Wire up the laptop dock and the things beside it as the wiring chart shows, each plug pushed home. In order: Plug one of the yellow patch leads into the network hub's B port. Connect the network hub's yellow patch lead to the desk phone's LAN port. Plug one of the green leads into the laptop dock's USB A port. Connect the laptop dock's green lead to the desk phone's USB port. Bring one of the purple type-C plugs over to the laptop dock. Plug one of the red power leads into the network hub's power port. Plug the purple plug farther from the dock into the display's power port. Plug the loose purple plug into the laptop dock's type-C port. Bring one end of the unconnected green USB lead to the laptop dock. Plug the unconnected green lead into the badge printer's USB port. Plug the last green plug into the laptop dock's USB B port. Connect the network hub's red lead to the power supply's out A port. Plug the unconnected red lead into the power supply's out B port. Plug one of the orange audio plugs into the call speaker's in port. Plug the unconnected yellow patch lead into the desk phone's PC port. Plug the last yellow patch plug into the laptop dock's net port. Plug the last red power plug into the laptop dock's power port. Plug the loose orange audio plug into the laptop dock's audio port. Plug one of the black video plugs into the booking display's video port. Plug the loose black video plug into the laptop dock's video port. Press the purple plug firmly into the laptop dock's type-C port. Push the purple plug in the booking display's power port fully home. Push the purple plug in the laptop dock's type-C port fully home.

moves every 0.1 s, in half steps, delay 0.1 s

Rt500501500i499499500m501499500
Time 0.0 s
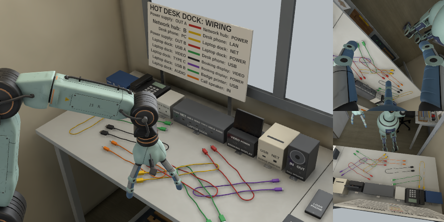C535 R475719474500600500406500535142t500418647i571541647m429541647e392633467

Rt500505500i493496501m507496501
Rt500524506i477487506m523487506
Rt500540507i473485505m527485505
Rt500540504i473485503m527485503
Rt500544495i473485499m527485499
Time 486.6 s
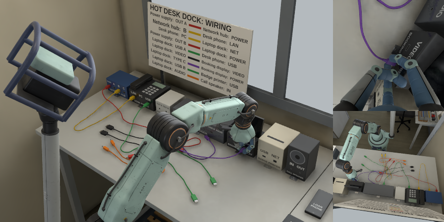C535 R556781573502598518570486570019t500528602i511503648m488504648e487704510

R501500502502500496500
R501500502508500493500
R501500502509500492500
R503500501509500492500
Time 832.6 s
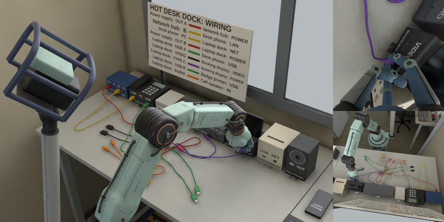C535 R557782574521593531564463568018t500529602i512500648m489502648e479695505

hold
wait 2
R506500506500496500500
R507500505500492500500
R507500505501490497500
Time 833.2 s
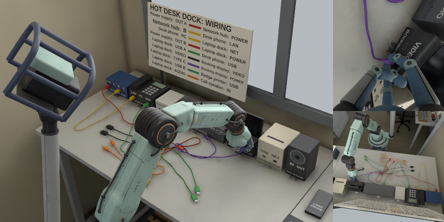C535 R557782574521593531563463568018t500529602i512500648m489502648e479695505

R506500503501492497500
R506498506502500499500
R502498508502508499500
R501500509502510499500
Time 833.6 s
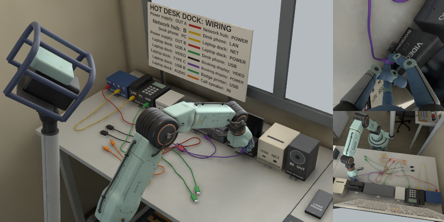C535 R557782574520593532560463571018t500529602i512500648m489502648e480695505

R501500509502512499500
R501500509502512499500
R501498509500510500500
R504500507500502500500
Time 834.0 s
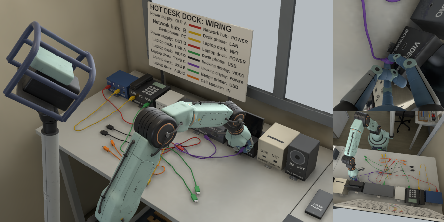C535 R557782575523593530566463565018t500528602i512500648m489502648e479694505

R507500505502492499500
R506500503502488499500m507504498
R506500503502490499500m510506496
Ri477504490m515508494
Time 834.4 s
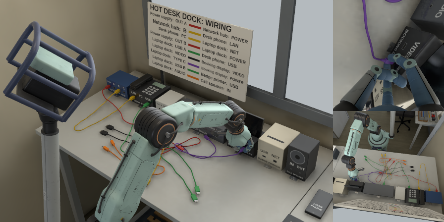C535 R557781575521593531564463567018t500529602i511500647m488502648e479695505

R505500504499500498500i482504492m524507490
R505498504499502498500i485505493m528504488
Ri487507495m526498488
hold
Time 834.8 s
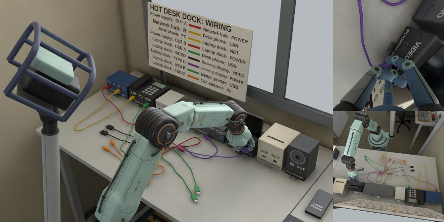C535 R557782575521593531563463568018t500528602i505498645m485509649e479695505

hold
R501498506
R499500505
hold
R499500505
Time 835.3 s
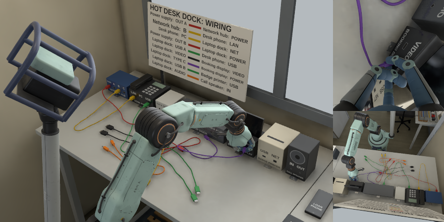C535 R557782575522593531564463568018t500529602i505499645m485509649e479695505

R497500506
hold
hold
hold
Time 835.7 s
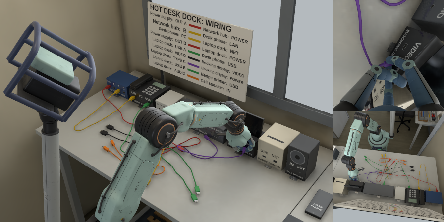C535 R557782575522593531564463568018t500528602i505499645m485509649e479695505

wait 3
Ri512507501m494503497
Ri511506500m489505498
Ri511506499m489505497
R501500502i510505501m492507497
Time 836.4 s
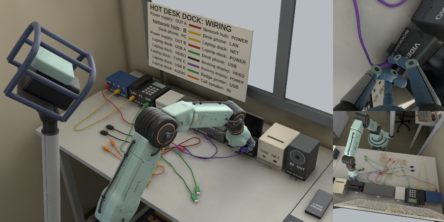C535 R557782575522593531563463568024t500529602i511503645m482509647e479695505

Ri504502502m498508499
Ri500500502m504508502
Rm513506502
Rm518506501
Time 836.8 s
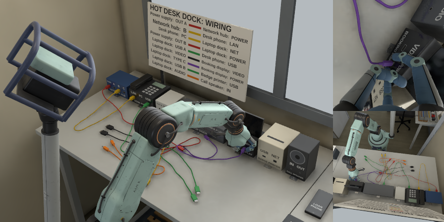C535 R556782575522593531564462567032t500529602i519507646m478509644e479695505

Rm519507500
Rm516506500
Ri499500500m508506500
Rm501505500
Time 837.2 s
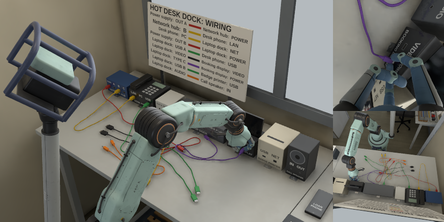C535 R557782575522592531564462567024t500528602i517506646m490510647e479694505

Rm489504499
Rm485500499
Rm484497498
Rm482499499
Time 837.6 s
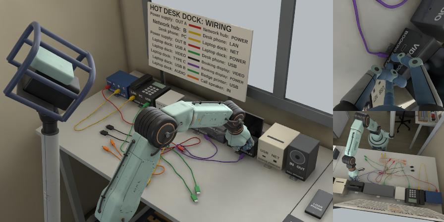C535 R556782575522592531563462568024t500528602i516506646m488508645e479695505

Rm484502501
R500500500m498503503
Rm509503503
Rm518507502
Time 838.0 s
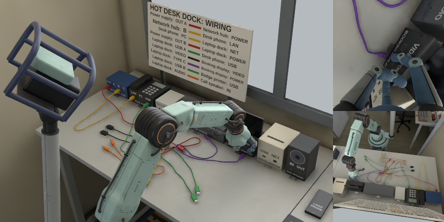C535 R557782575522593531563462568034t500529602i516506646m471507645e479695505

R499500498m521511501
R496500498m522511499
R494498494m517509497
R491498492m506504497
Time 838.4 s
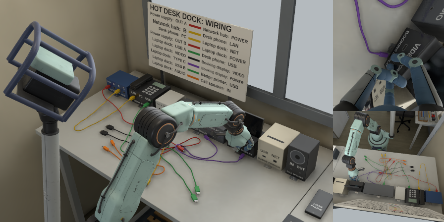C535 R556782575522593531563462568024t500529602i516506646m492513648e479694505

R488498488497498502500m488498499
R490496487492498507500i500501500m483493500
R494496490487496510500i500502500m487494501
R496498493483496510500i500503500m494497501
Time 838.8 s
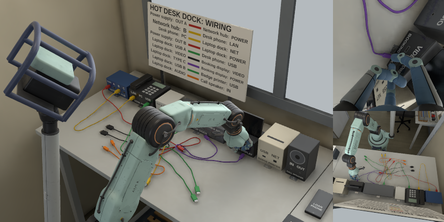C535 R554781572520594529563465569025t500528602i516506646m490513645e477693504

R494500494481496511500
R494498494481494511500i501502501
R495498496483494510500
R495498496485496506500
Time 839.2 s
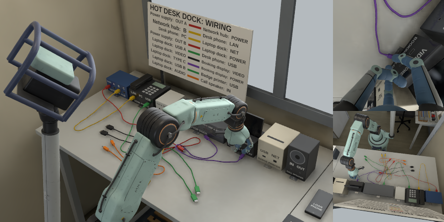C535 R553781570511598517563480575028t500528602i516509646m484510646e481697507

R496500498489498504500
R496500498
R499500498498500501500
hold
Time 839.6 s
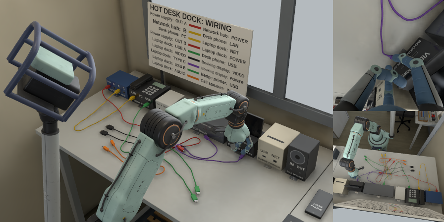C535 R552780570507599509562489578028t500529602i517509647m484510646e482699509

hold
Rt500497509i508505500m492504501
Rt500485528i514509500m485508501
Rt500472536
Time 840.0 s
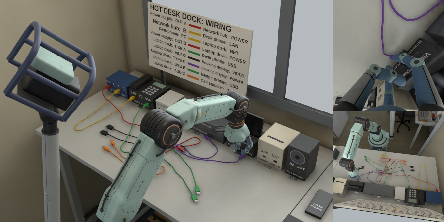C535 R552780569507599509562489578033t500527608i521511647m480512647e482699509

Rt500472526
Rt500472516
Rt500462515
Rt500461511
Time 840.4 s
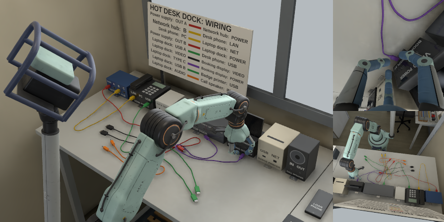C535 R552780569507599509562489578037t500491643i531518647m469518647e482700509

Rt500459505
Rt500460497
Rt500461493
Rt500467490
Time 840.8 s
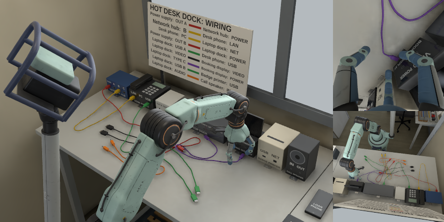C535 R552780569507599509562489578073t500437650i531518647m469518647e482699509

Rt500477492
Rt500484494i492495500m508495500
Rt500489495i486492499m514492499
Rt500490494
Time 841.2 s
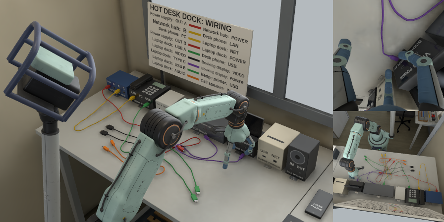C535 R552780569507599509562489578089t500406641i527516647m473516647e482699509

Ri492495500
hold
hold
hold
hold
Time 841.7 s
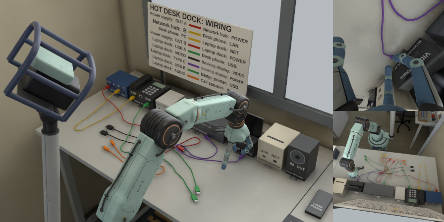C535 R552780569507599509562489578078t500398635i516509647m483510646e482700509

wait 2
Rt500503503
Rt500490492
Rt500485487
Rt500487488
hold
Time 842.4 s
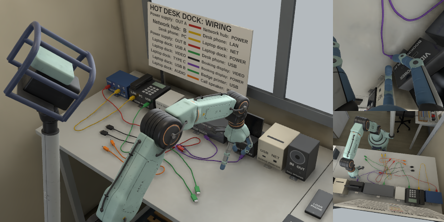C535 R552780569507599509562489578085t500387626i516509647m483510646e482699509

Rt500499499
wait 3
R501504502
R504506502
R507512505
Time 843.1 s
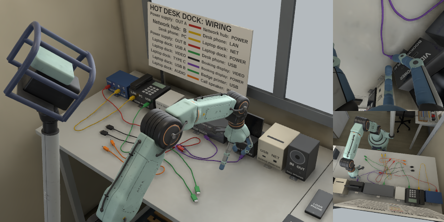C535 R552781570507599509562489578087t500384624i516509647m483510646e483700510

R508516507
R508520507
R508520507498500501500
R507520505
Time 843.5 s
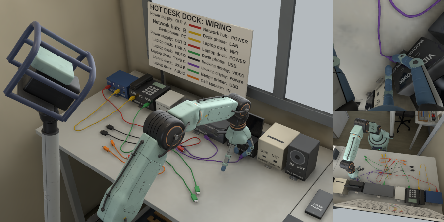C535 R554785571507599508562489578087t500384624i516509647m483510646e484702511

R505518504
R504512502
R501506502
hold
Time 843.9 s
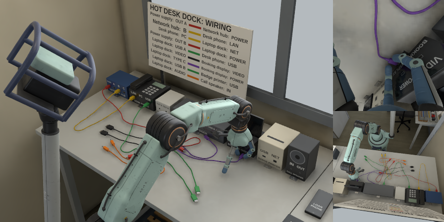C535 R555788572506600508562490578087t500384624i516509647m483510646e486705513

hold
hold
R501502502500502500500
R503504501502502499500
hold
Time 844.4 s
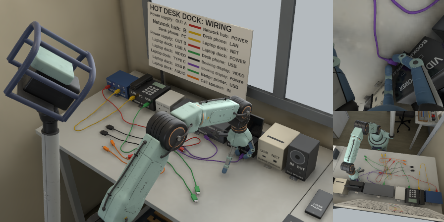C535 R555788572506600508563490577087t500384624i516509647m483510646e486705513

R500502500
R500504500
R500504500
R500504500
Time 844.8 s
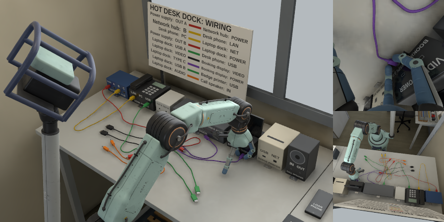C535 R555789572507599508563489577087t500384624i516509647m483510646e486705513

R500500500
Ri500500499
hold
hold
Ri501500501
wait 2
R500498500
Ri499500500
R500498500
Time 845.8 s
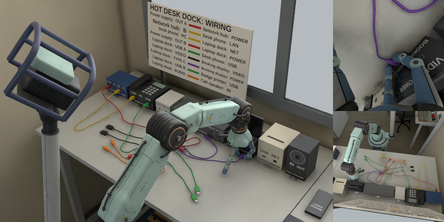C535 R555789572507599508563489577087t500384624i517509647m483510646e486705513

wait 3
Ri494496500m505497501
hold
hold
Ri497498499m503498499
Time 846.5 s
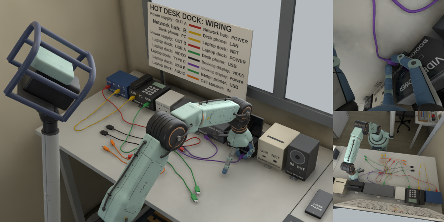C535 R555789572507599508563489577082t500384624i513507647m486508647e486705513

Ri495499498m505498498
Ri493499497m507498497
Ri492499497m509498497
Ri491499496m510498496
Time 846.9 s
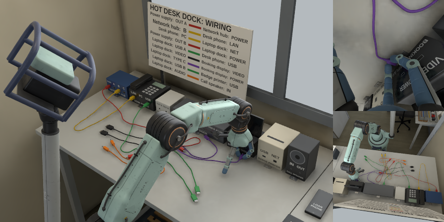C535 R555789572507599508563489577080t500384624i512506647m487507647e486705513

Ri490499496m511498496
Ri489499495m511498495
hold
hold
R498500497
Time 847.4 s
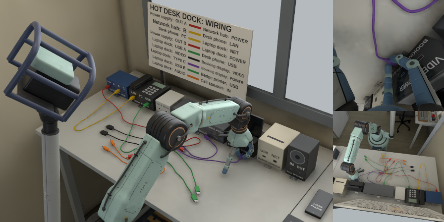C535 R555788572507599508563489577079t500384624i511506647m488507647e486705513

R494500494
R492498491
R488498488
R486496485
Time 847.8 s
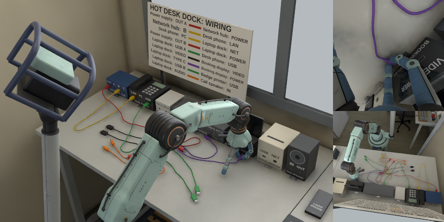C535 R554788571507599508563489577078t500384624i511506647m488506647e485703512

R485498483i500499500m499500501
R485498483
R485496483m498500501
R486496485
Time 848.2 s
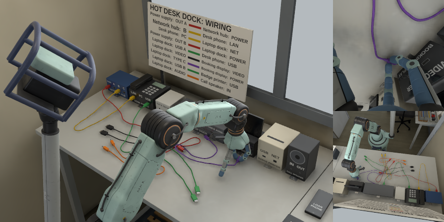C535 R551788567507599509563489577078t500384624i510506647m488507647e483699509

R486496485m499500500
R490498487m501500499
hold
hold
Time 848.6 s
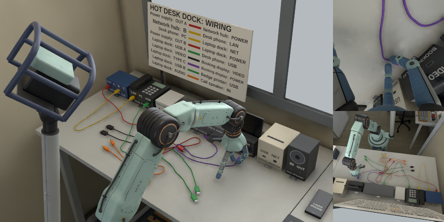C535 R548787564507599508563489577078t500384624i510505647m487507647e480696507

R500500500i504503500m495503500
Ri506504500
hold
hold
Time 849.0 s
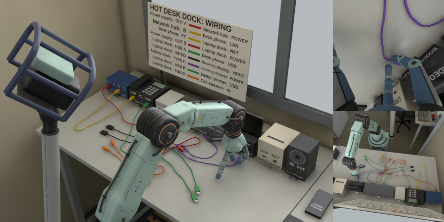C535 R548787564507599508563489577084t500384624i514508646m484509646e480696507

hold
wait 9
R501500502500498500500
R505502504497494502500
R507502508495492503500
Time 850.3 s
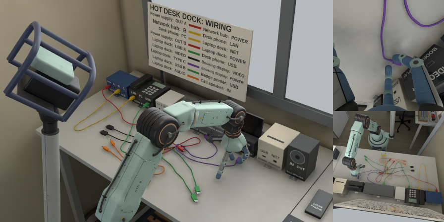C535 R548787564507599508562489578086t500384624i516509647m483510647e480696507

R508502509495492503500
R508504509495492503500
R508502509495492503500
R507502508495492503500
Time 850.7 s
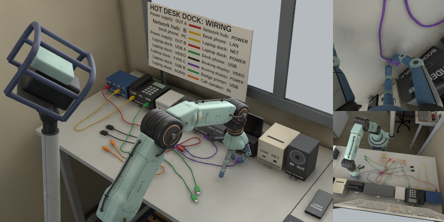C535 R550787566504600505557494582086t500384624i516509647m483510647e483700510

R507502508495490503500
R507504508496492505500
R505504504
hold
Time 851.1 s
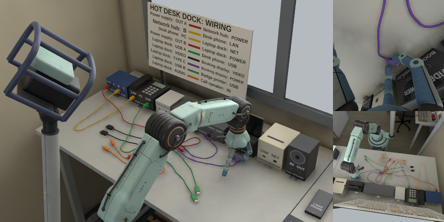C535 R551788567501600501552499585086t500384624i516509647m483510647e486704512

R500502500
R500504500
R500504500
R500504500
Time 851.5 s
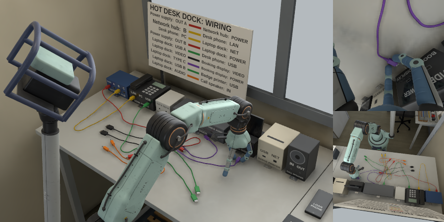C535 R551789567500600501552499586086t500384624i516509647m483510647e487705513

R500504500
R500500500
Rm501500500
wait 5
R500498500
hold
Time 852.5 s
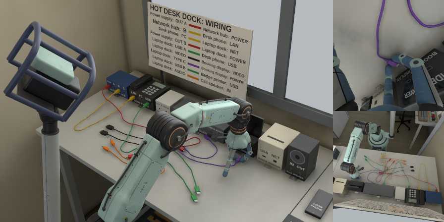C535 R551789567500600501552499585086t500384624i516509646m484509646e487705513

hold
hold
Ri494497500m504497500
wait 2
Ri496498500m503499500
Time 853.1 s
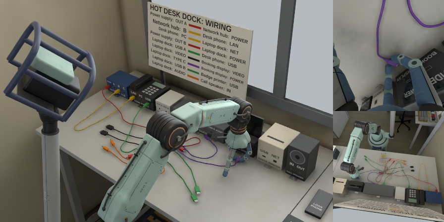C535 R551789567500600501552499585082t500384624i513508647m486508647e487705513

Ri494497499m505499500
Ri492496498m507499499
Ri490496497m509499498
Ri489496495m510499496
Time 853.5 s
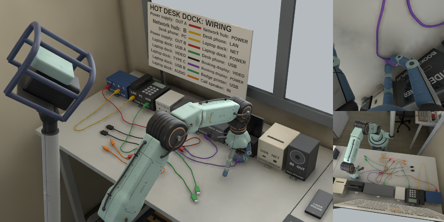C535 R551788567500600501552499585080t500384624i512506648m487507648e486705513

Ri488497493m511499494
hold
hold
hold
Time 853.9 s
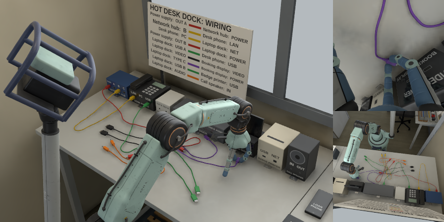C535 R551789567500600501552499585078t500384624i511504647m487507647e486705513

R500498500
R499496498
R498492497
R497490495
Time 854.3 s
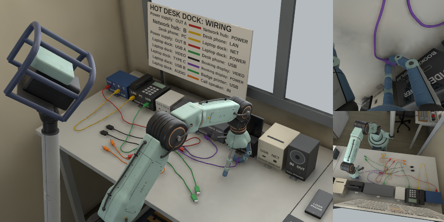C535 R551788567500600501552499585078t500384624i510503646m487507647e486705512

R494490494
R492490491
R492490491
R493492492
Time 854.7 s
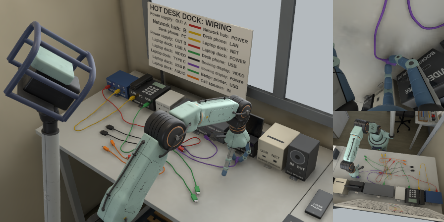C535 R550786566500600501552499585078t500384624i510503646m487507647e485702511

R494496494
hold
hold
hold
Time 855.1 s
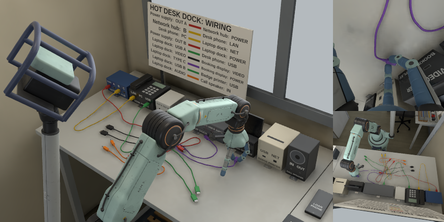C535 R549785565500600501552499585078t500384624i510503646m487507647e484701510

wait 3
Rt500527520i500505501m503500499
Rt500532521i500507501m505500499
Rt500536520i499508501m506500499
Rt500539511i496505499m508499497
